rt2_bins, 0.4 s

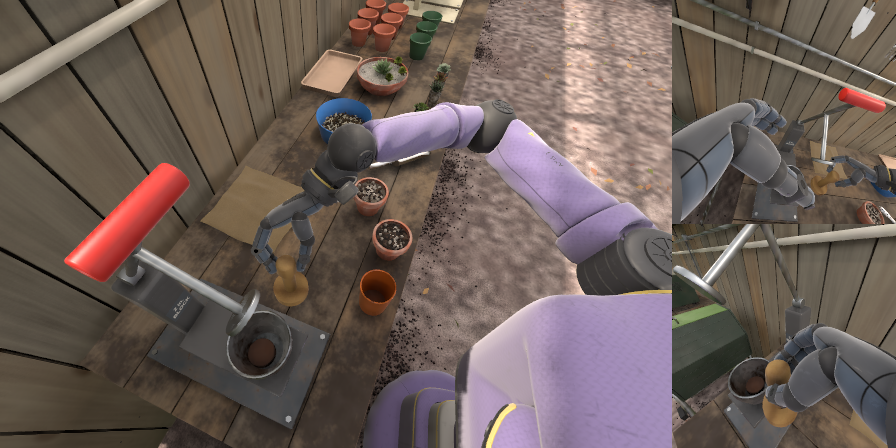R 542 -209 304, -11 65 -76, 99 15 -1, 26, tips 17 17 105, 26 59 106, 7 59 106. L 516 50 505, 0 -84 -54, -98 -10 15, 83, tips 17 11 104, 26 -92 107, 7 -92 107. Camera 433 -16 741, 8 -54 -84, -98 -18 2

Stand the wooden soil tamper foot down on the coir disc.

0 129 133 135 130 127 130 220 128 128 128 128 128 128 128 128 128 128 128 128 128 128 128 0 128 128 128 128 128 128 128 128 128
